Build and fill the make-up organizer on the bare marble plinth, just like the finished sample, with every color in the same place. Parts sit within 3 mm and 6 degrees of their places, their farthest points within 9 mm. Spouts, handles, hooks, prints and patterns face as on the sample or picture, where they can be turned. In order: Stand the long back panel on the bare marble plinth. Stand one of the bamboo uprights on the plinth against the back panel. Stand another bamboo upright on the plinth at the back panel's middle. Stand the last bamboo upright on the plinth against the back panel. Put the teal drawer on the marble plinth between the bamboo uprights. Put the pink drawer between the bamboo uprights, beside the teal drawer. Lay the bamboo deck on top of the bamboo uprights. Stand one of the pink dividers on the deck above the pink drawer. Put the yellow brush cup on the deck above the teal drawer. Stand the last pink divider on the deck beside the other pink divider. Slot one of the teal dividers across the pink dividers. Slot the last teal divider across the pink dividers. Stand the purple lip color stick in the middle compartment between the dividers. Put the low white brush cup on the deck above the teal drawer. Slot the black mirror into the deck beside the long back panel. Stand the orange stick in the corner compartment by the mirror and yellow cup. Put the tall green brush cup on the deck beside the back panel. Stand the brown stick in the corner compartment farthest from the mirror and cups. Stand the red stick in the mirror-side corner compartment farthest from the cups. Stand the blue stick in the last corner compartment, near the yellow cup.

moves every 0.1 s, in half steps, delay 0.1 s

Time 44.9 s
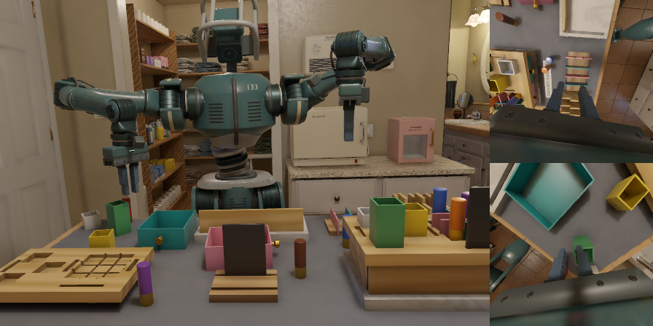C511 R420563484500600500441500419019e365494533 L562531464500600500518500598028e601474529

L526518503500462500500
L526520505500462498500
L526520505500462498500
L526520505500462500500
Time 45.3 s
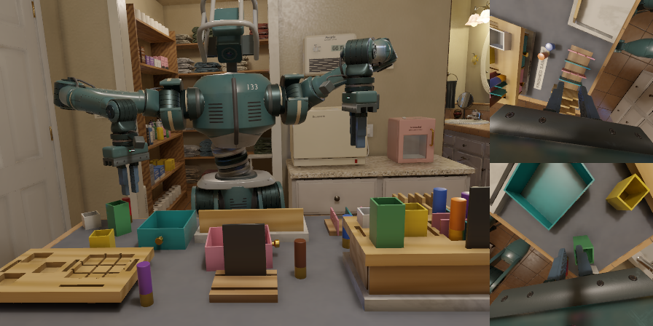C511 R420563484500600500441500419019e365494533 L567534465500600500493500600028e603475531

L526520503500466500500
L516512503500478500500
hold
L500500500
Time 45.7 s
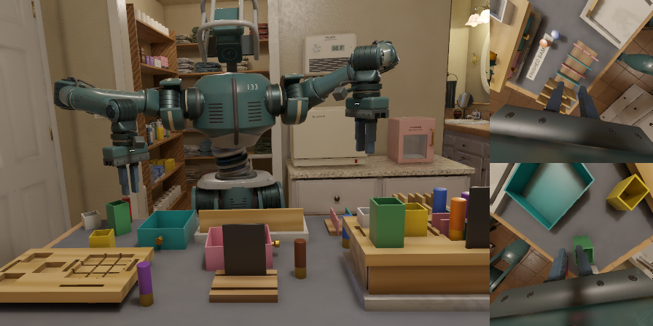C511 R420563484500600500441500419019e365494533 L571537466500600500473500596028e605476533

hold
L502502500500498500500
L512508501500486500500
L522516503500472500500e514520507
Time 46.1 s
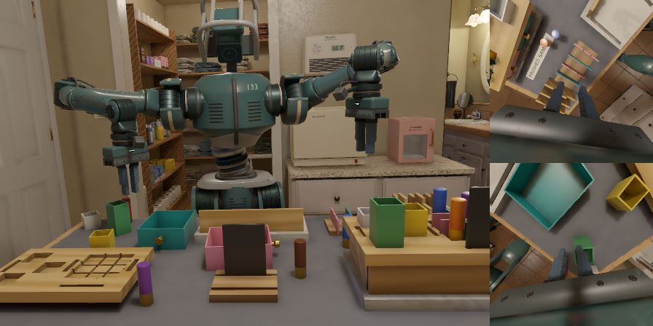C511 R420563484500600500441500419019e365494533 L572538466500600500469500595028e605477533

L526520505500464500500
L526520505500462500500
L526520505500462500500
L526520505500462500500
